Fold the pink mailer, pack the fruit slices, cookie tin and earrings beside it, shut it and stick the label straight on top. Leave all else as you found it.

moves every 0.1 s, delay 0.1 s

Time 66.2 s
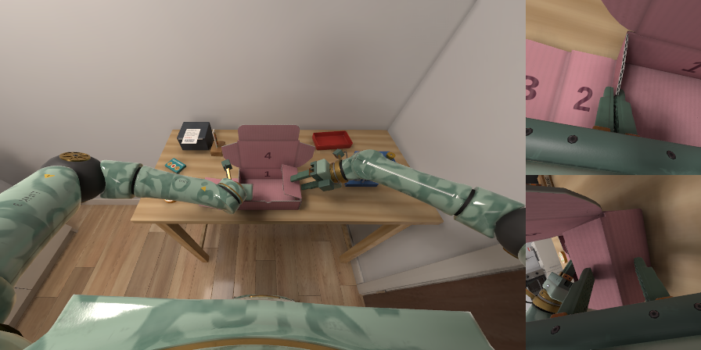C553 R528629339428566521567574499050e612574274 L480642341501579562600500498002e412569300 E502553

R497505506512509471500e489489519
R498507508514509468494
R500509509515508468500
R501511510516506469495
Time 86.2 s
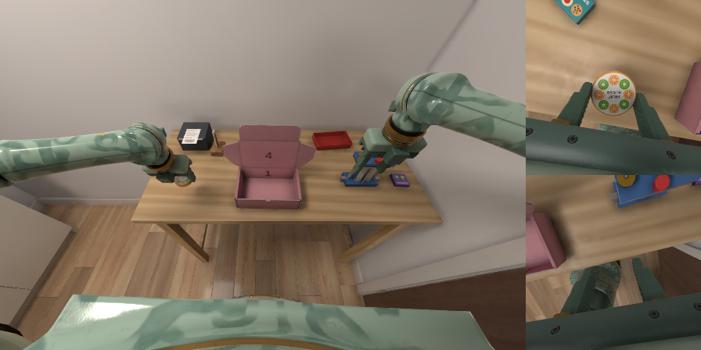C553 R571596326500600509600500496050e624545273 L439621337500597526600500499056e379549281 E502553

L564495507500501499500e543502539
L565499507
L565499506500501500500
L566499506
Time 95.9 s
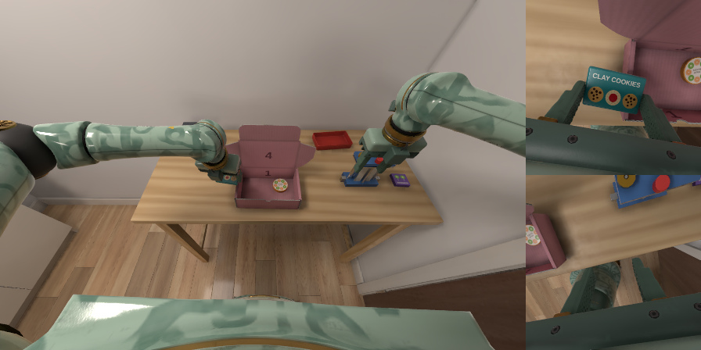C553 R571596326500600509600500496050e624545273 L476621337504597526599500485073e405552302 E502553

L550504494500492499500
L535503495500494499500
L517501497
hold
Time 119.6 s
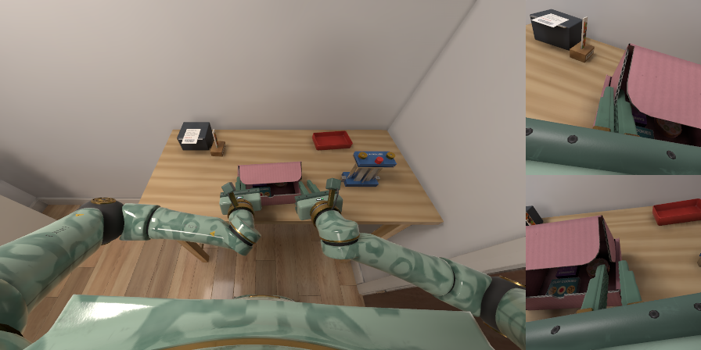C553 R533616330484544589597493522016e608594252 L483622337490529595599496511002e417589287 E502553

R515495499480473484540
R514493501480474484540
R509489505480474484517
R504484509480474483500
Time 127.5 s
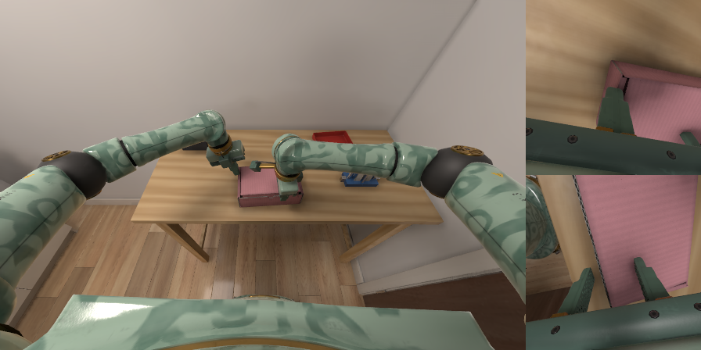C553 R515629330498598518490482598054e584564298 L478631350522598502597478509000e412568300 E502553

R501510497
hold
hold
R501493500 L498494500500501501500
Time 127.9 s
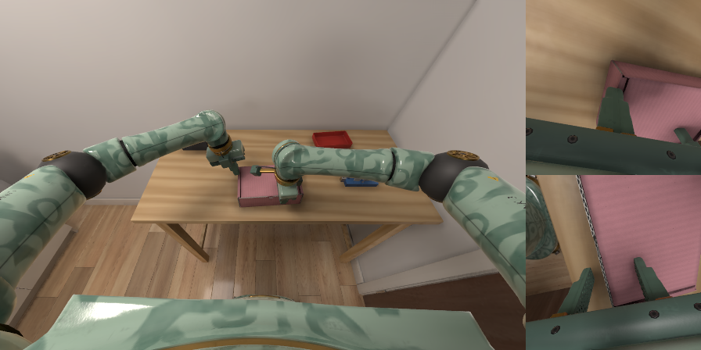C553 R515631330498598518490482598054e584566298 L478631350522598502597478509000e412568300 E502553

R502481503498501501500 L496484501501502502530
R504468515496501503500 L490476504505508506500
R508463525493500505500 L481475507509514510500
R512465537490500508500 L472483512513521515500
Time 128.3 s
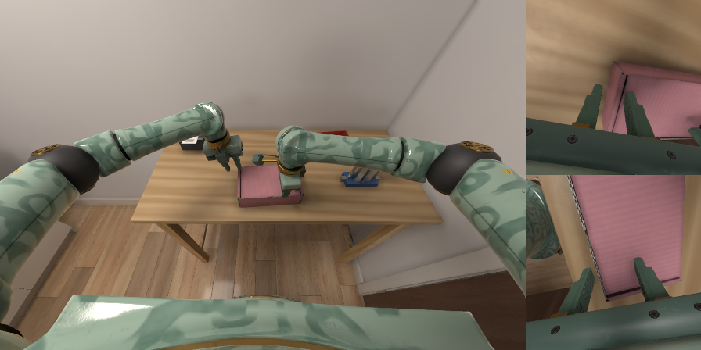C553 R517622333496599514491485599054e585561298 L475624351516599505599484500030e411564301 E502553

R514471544489501509460 L466491516516526518500
R512478538491501508460 L463495518517528519500
R508485526494500506460 L463495518517528519500
R504492512497500503486 L464495517517528519500
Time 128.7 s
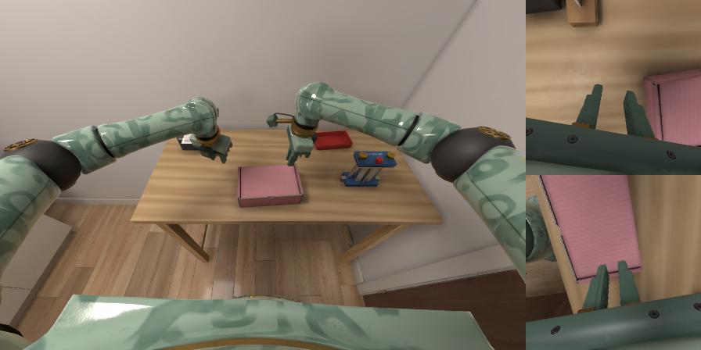C553 R522611349484599500493498600014e585555300 L461620358497597525592512464030e405560299 E502553

R502497504 L464494517518528520500
L465493518518528520500
L466493518518528519500
L467493518517528519500
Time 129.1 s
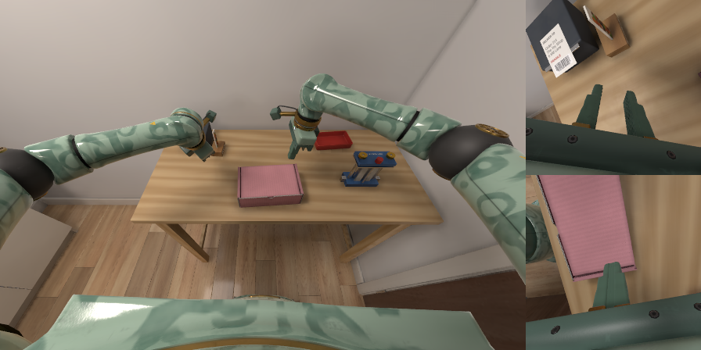C553 R523610351482598499493500600000e583554301 L446618366488584552563547439030e396560294 E502553

L467492517517528519500e474494480
L468492517518528519500e474492478
L471492516517526518500e477493479
L477494512513521515500
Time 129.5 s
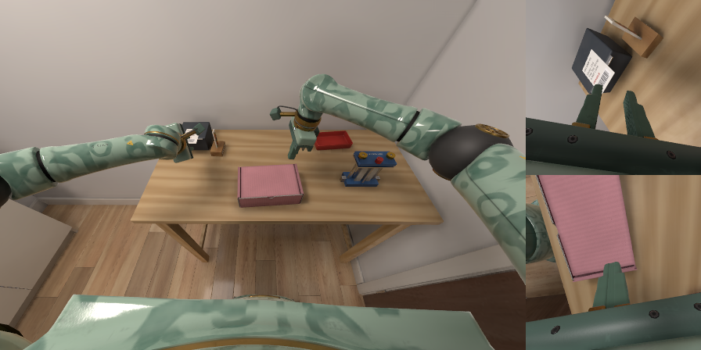C553 R523610351483598499493500600000e584554301 L434615372492568573526572436030e385558286 E502553

L485496508509514510500
L492497504505508505500
hold
hold
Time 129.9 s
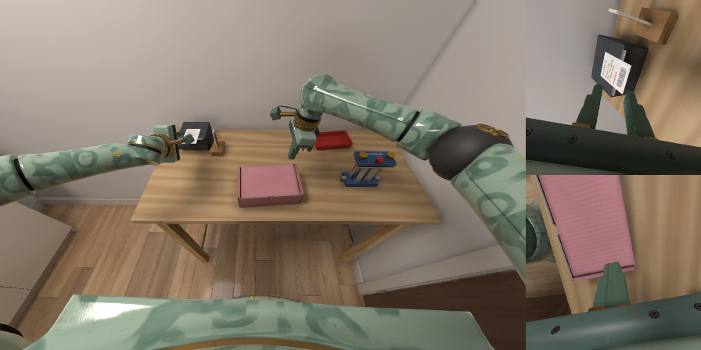C553 R523610351483598499493500600000e584554301 L427614376500556583499583444030e380557281 E502553

hold
L500505501504499500500
L499512503508499500500
L497522506512500500500
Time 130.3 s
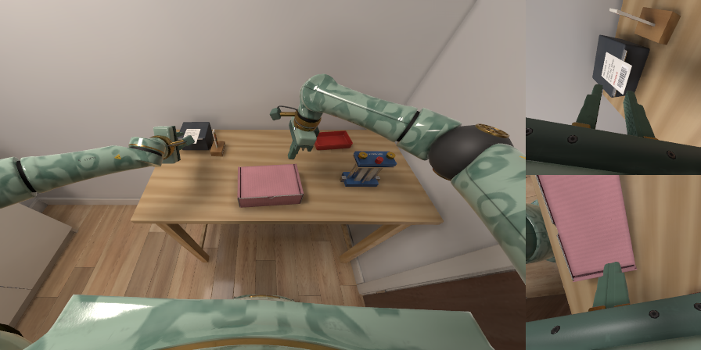C553 R523610351483598499493500600000e584554301 L427615377499553585500585447030e380558280 E502553

L496527509515500500500
L496527513515500500500
L498522517513500500500
L499513519508500500500
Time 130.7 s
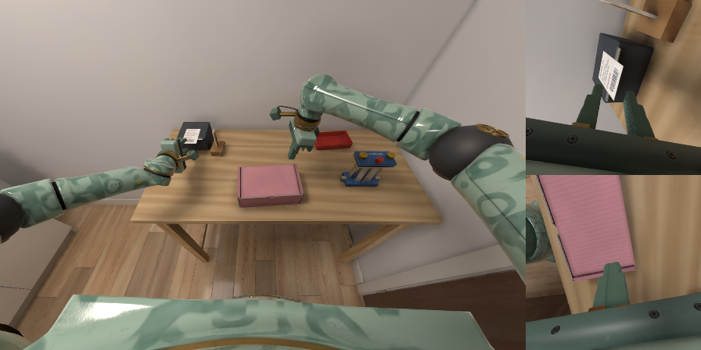C553 R523610351483598499493500600000e584554301 L426625381500536593500593464030e385569279 E502553

L500506519
L500501515
L500500510501499500500
L499499505
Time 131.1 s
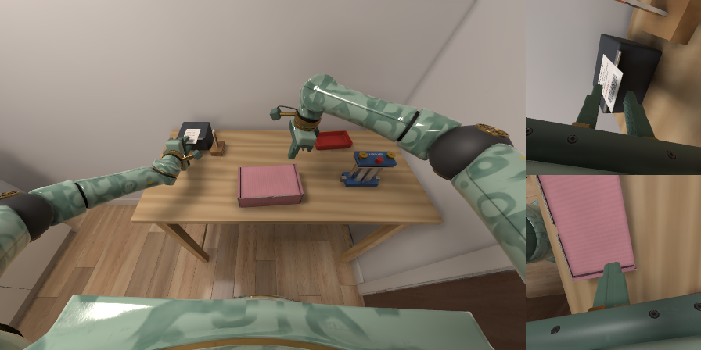C553 R523610351483598499493500600000e584554301 L426628388500531595500595469030e391575282 E502553

L499499501500500500500
hold
L500499499500500500470
hold
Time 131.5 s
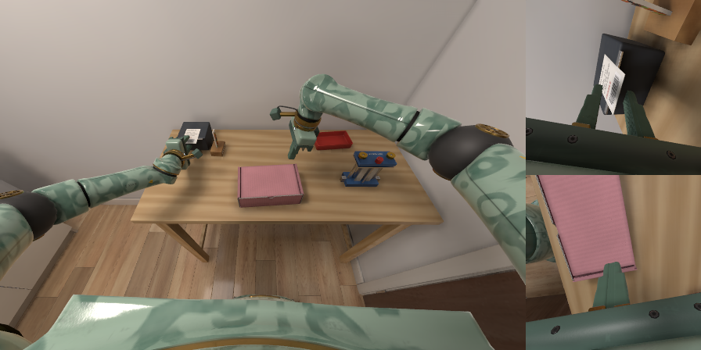C553 R523610351483598499493500600000e584554301 L426628389499531595500595469027e392575283 E502553

hold
hold
hold
hold
L500503499
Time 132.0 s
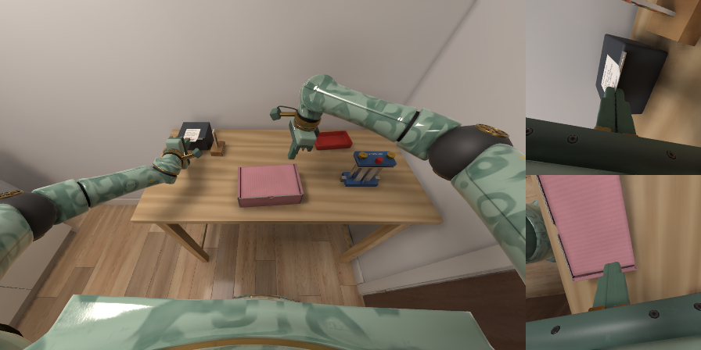C553 R523610351483598499493500600000e584554301 L426627389499530595500595470000e392575283 E502553

hold
hold
L500497498e497493502
L501491496
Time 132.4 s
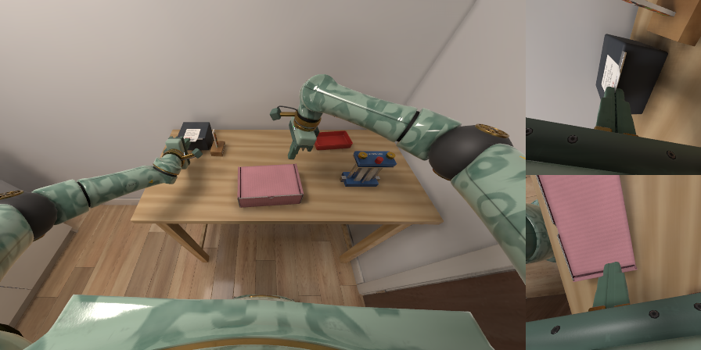C553 R523610351483598499493500600000e583554301 L426627389499530595500595470000e392575283 E502553

L501485494
L501481492
L500468492
L500460493
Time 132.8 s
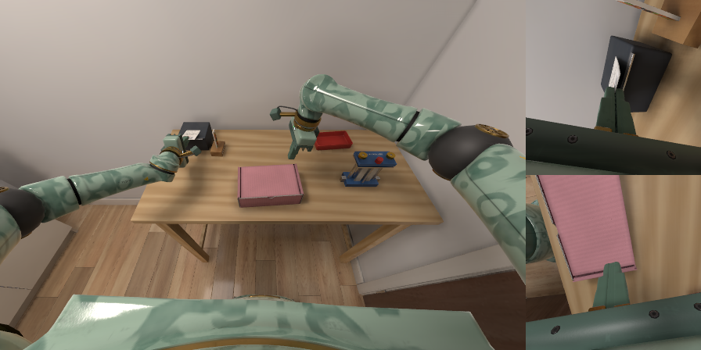C553 R523610351483598499493500600000e584555301 L426622388499531595500595469000e389571282 E502553

L500460495
L501469497
L501482499
hold
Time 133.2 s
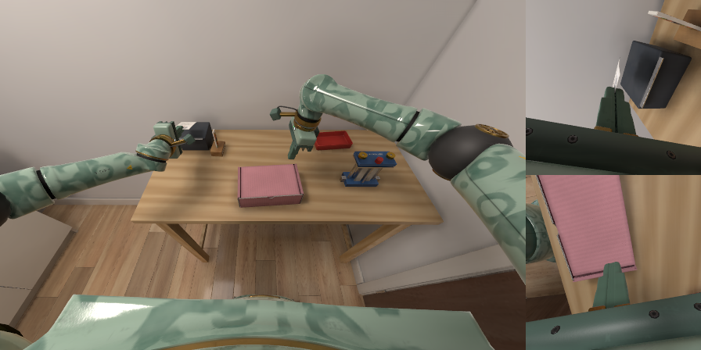C553 R523610351483598499493500600000e584555301 L426608385499531595500595469000e383564280 E502553

hold
hold
B500500501
B496496509
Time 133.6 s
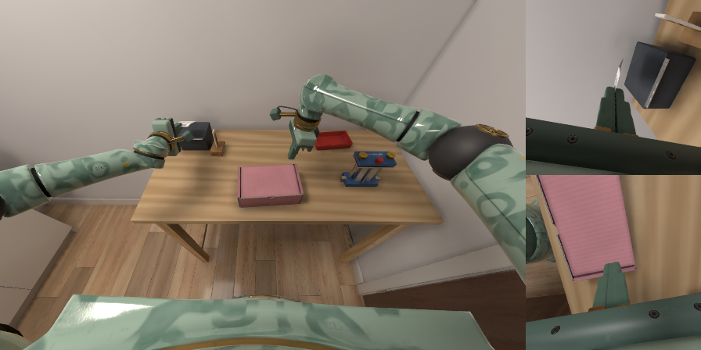C553 R523610351483598499493500600000e584555301 L426606385499531595500595469000e382563280 E502553

B490490523
B483482540
B478475554
B474470564
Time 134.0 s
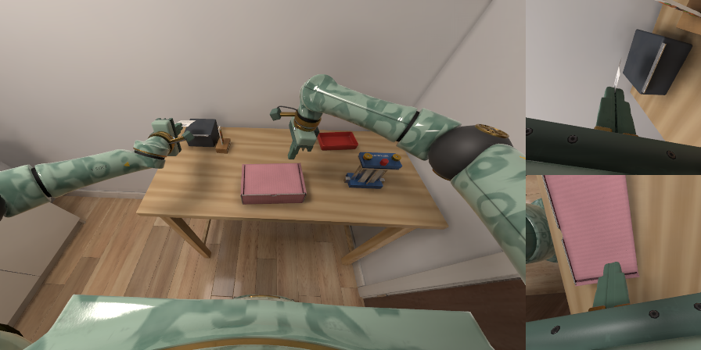C553 R523610351483598499493500600000e584554300 L426606385499531595500595469000e383563279 E502553

B472467570
B471466572
B472468570
B475472561
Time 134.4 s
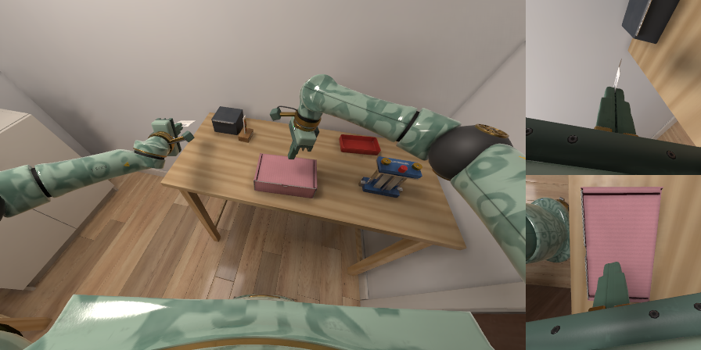C553 R523610351483598499493500600000e584555301 L426606385499531595500595469000e382563280 E502553

B480477549
B486484534
B493492518
hold
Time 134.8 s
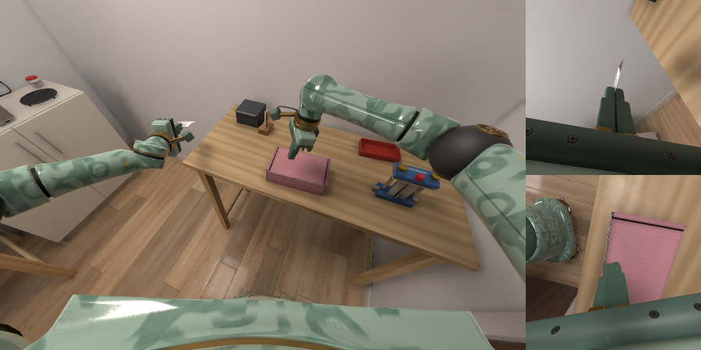C553 R522610351483598499493500600000e583555302 L426606386499531595500595469000e382563281 E502553

hold
hold
hold
hold
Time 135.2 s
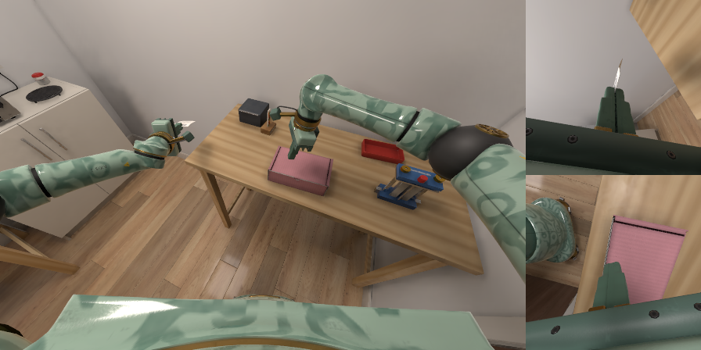C553 R523610351483598499493500600000e584554301 L426606385499531595500595469000e382563280 E502553

hold
R508500507500506500500 L511501496500501500500
R517500516500512500500 L525502492500502500500
R529499527500520500500 L544504486500504500500
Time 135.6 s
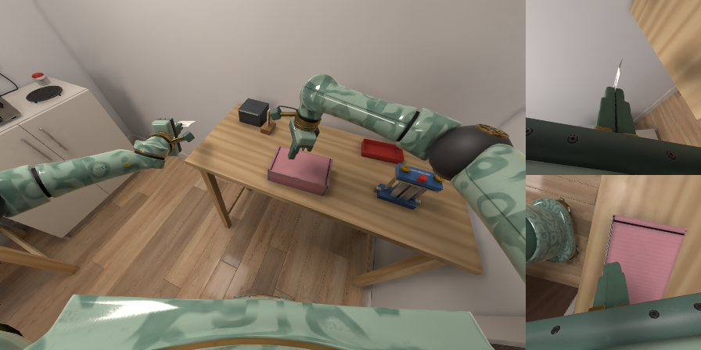C553 R524610352483598499496500600000e584554301 L427606385500531595500595469000e383564280 E502553

R536500534500525500500 L558506482500505500500
R532500531500523500500 L565507480500506500500e522517513
R523500522501517499500 L567508479500507500500e526517514
R511499511501509499500 L566507479500507500500e529518513
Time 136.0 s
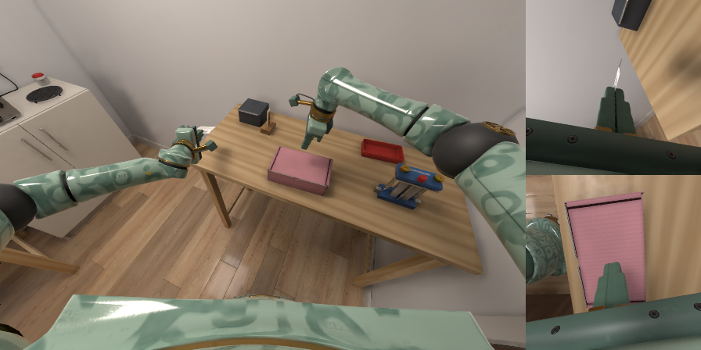C553 R535611363483598503523501597000e584553301 L445608379505531595499595469000e389570284 E502553

L567507478500506500500e534520513
L568507478500506500500e537521512
L567508478500506500500e539520510
L567508478500507500500e542519509
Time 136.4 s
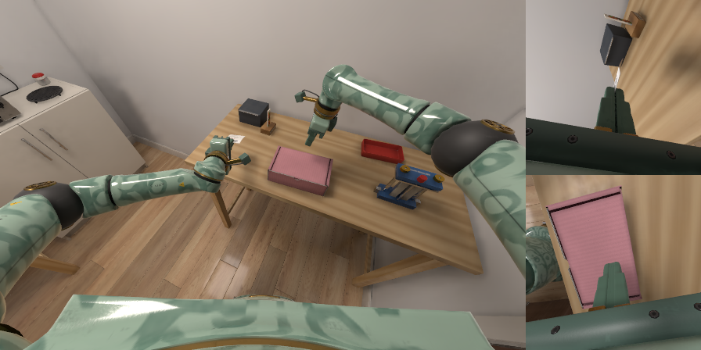C553 R539610367484599506534500594000e584553302 L477611369515531594495595469000e403578289 E502553

L567507479500507500500e544517507
L566507478500507500500e547516505
L566507478500506500500e549513503
L566507478500506500500e551511501
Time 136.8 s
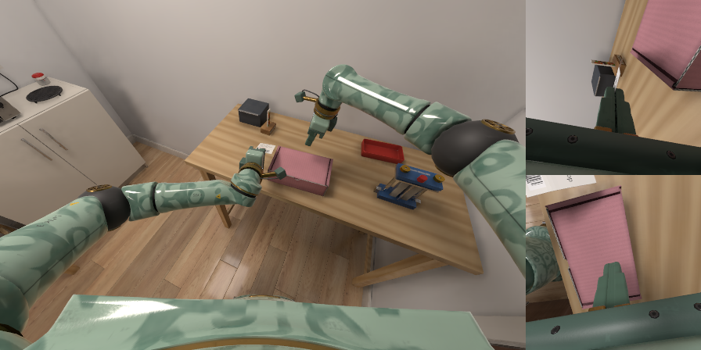C553 R539610367484599506534500594000e584553301 L505615360523531592492595470000e421585292 E502553

L563507479500506500500e549508499
L550506483500505500500e539505497
L535503488500504500500e527502497
R500499500 L517502494e513500499
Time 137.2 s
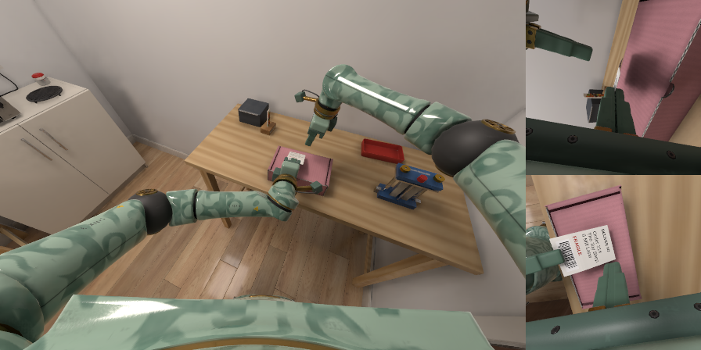C553 R539610367484599506534500594000e584553301 L530617352530531590490595471000e441589292 E502553

hold
hold
L499499500
R500500499 L500500500
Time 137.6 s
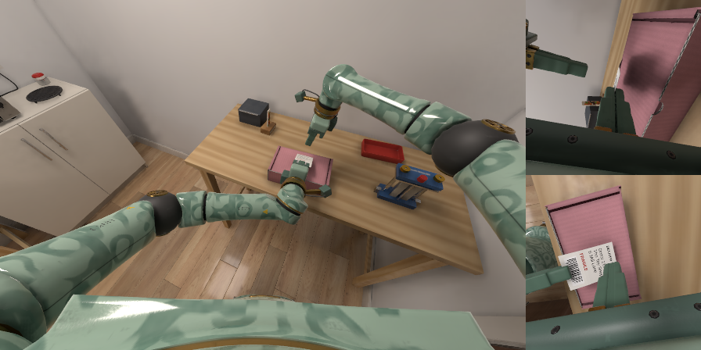C553 R539610368484599506534500594000e584553301 L534618350532531589489595471000e445589291 E502553

R500504499 L500504501
R499509499 L501510502
R497515500 L502516503
R496520500 L502519503
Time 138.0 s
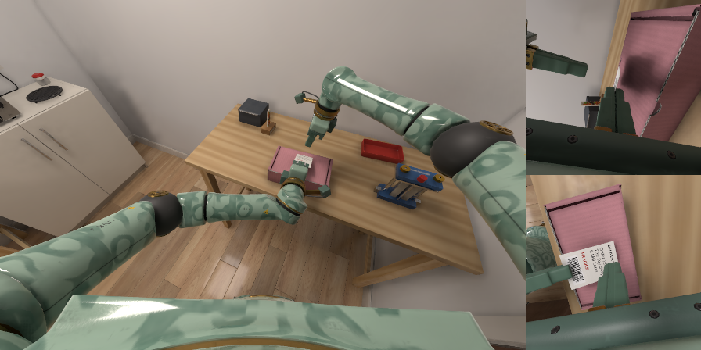C553 R539611367484599506534500594000e583553301 L534619351532531590489595471000e445589291 E502553

R496523499 L502516503
R497522499 L501511502
R499521499 L500505500
R499518500
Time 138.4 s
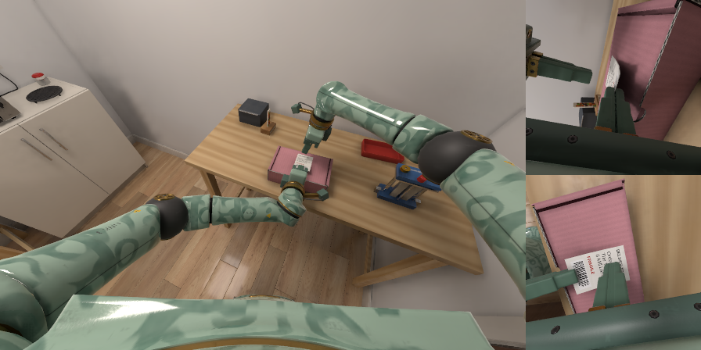C553 R538621367484599506534500594000e580558301 L535626352532531590489595471000e448590290 E502553

R499517499
R500515500 L500499500
R500512499
R500508500
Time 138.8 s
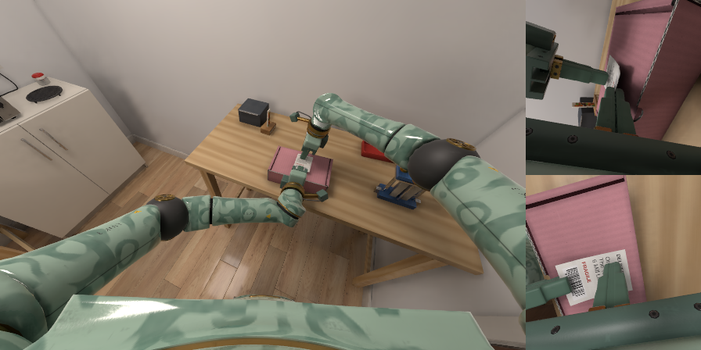C553 R538629368484599506534500594000e578562301 L535627352532531589489595471000e448590290 E502553

R500508499
R500508499
hold
hold
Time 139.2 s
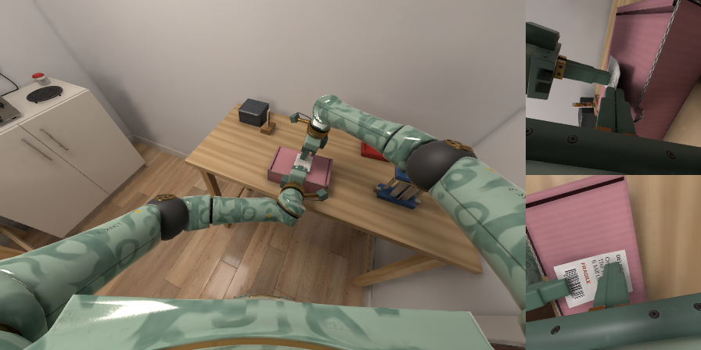C553 R538629368484599506534500594000e578562301 L535627353532531590490595471000e448590290 E502553

L500500499500500500512
hold
hold
hold
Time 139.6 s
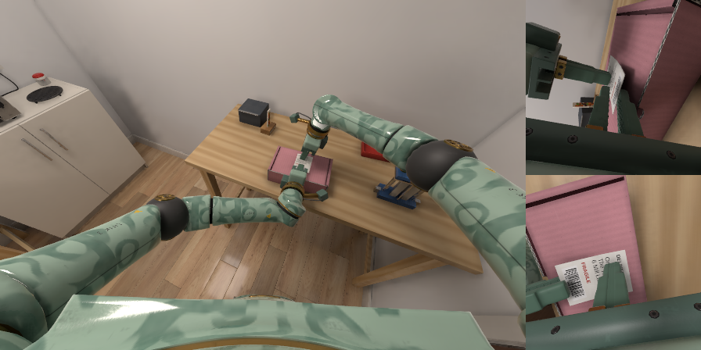C553 R538629368484599506534499594000e578562301 L535627353532531590490595471012e448590290 E502553

L499501498
L497500493
L492497487500500500528
L485493482e480504497
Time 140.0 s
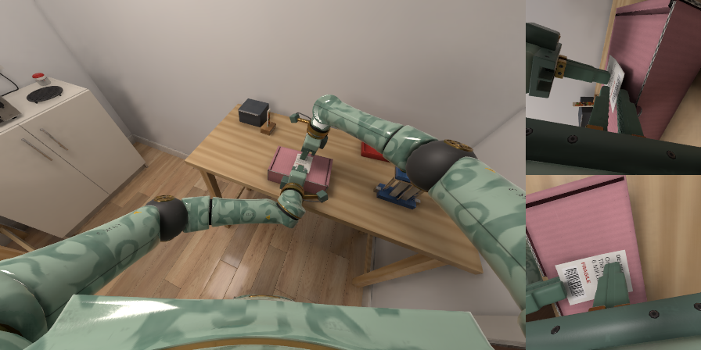C553 R538629368484599506534499594000e578562301 L535627351532531590490595471012e447591290 E502553

R500501499 L476486482e470502499
R500490499 L463484485e458500499
R498485494 L460476493e458496501
R493487482 L469478497
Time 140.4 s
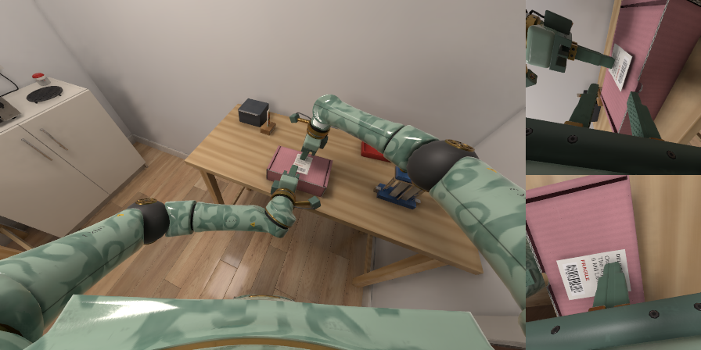C553 R537628367484599506534500594000e578561300 L525621344532531590490595471039e435592288 E502553

R493502478 L481485498
R497516487 L492493500
R499519496
R499510499
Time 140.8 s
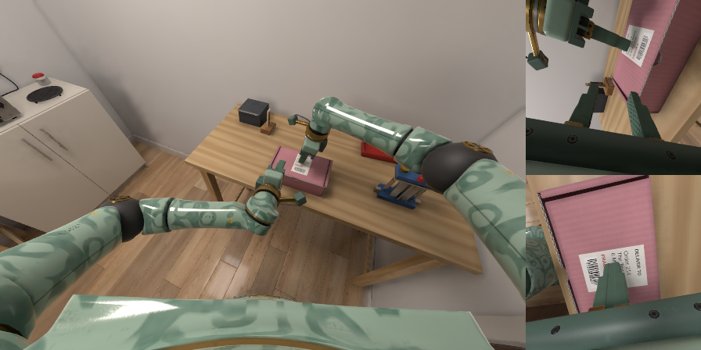C553 R535628361484599506534500594000e584562299 L516615343532531590490595471039e425590289 E502553

R500499498
R499489498
R497484492
R493488480e515492497
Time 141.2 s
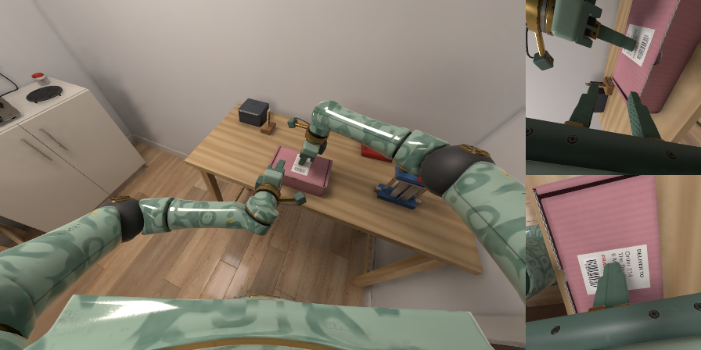C553 R535628361484599506534500594000e584562298 L516615343532531590490595471039e426590289 E502553

R493502478
R495515487
R498518495
R499510499
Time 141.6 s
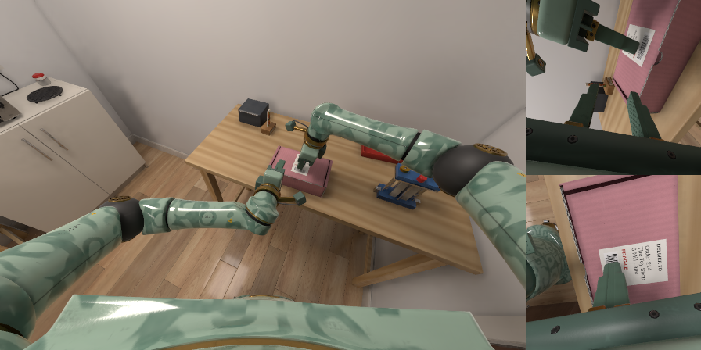C553 R533628354484599506534500594000e588562297 L516615343532531590490595471039e426590289 E502553

hold
hold
hold
hold
R502495499500500500540
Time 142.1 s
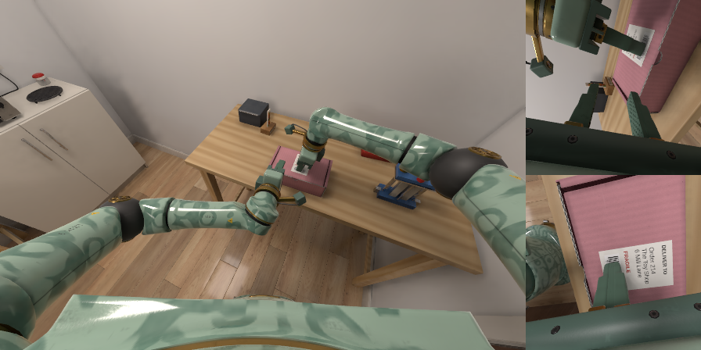C553 R532630354484599506534500594000e588563297 L516615343532531590490595471039e426590289 E502553

R505485498
R515472495
R527465490
R540465486
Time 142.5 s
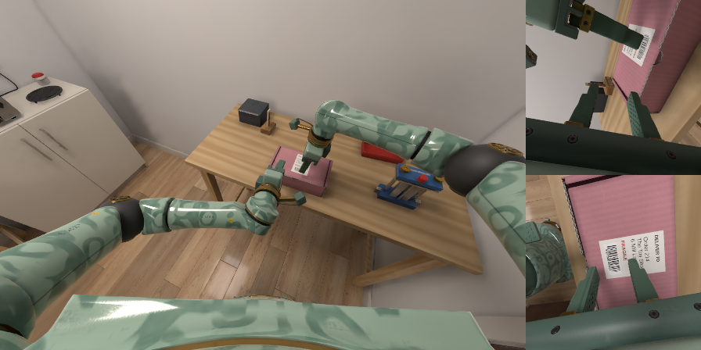C553 R537622352484599506534499594040e592560296 L516615343532531590490595471039e426590289 E502553

R548469483
R551472481
R549474482
R538479486
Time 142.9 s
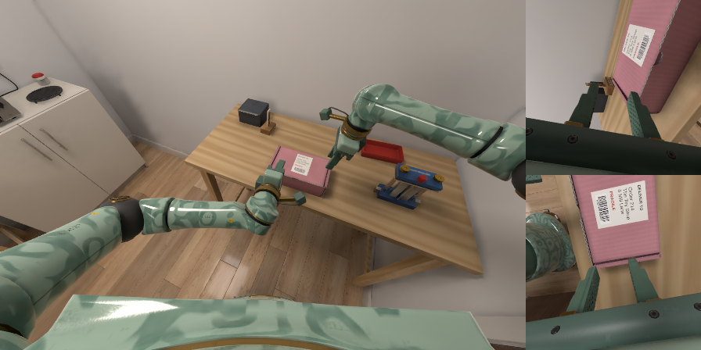C553 R556609346484598507534499594040e609553288 L516615343532531590490595471039e425590289 E502553

R526486490
R513492495499500500500
hold
hold
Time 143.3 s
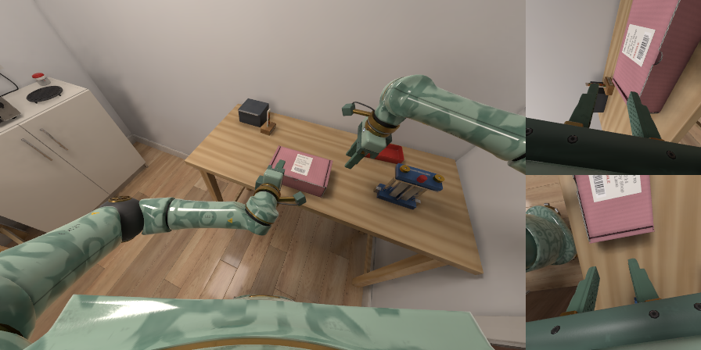C553 R565605342484599506534499594040e617549281 L516615343532531590490595471039e425590289 E502553

R500500499
L499499500
L492496501
L481492503
